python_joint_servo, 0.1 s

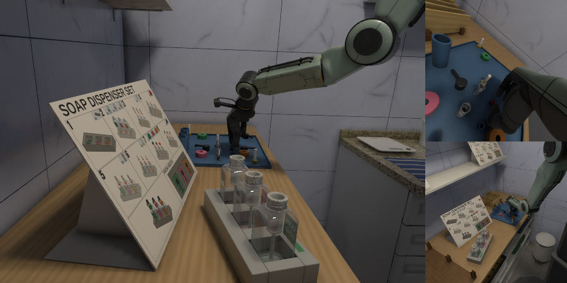R joints 16 19 56 -33 -53 62, 620 -231 21, 0 0 -100, 46 -89 0, 11, tips 22 35 129, 23 78 131, 8 52 89, -13 49 80. Torso joints 834. Base. Camera 295 766 341, 36 -89 -28, -92 -39 4
arm.servo_j([0.275, 0.323, 0.983, -0.583, -0.920, 1.091])
arm.gripper.move(0.011)
arm.move_thumb(0.022, 0.035, 0.129)
arm.move_index(0.023, 0.078, 0.131)
arm.move_middle(0.008, 0.052, 0.089)
arm.move_ring(-0.013, 0.049, 0.080)
torso.move(0.834)
base.move(0.000, 0.000, 0.000)

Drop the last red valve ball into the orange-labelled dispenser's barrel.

arm.servo_j([0.276, 0.339, 0.923, -0.603, -0.882, 1.122])
arm.gripper.move(0.004)
arm.move_thumb(0.022, 0.040, 0.129)
arm.move_index(0.024, 0.072, 0.131)
arm.move_ring(-0.013, 0.049, 0.079)
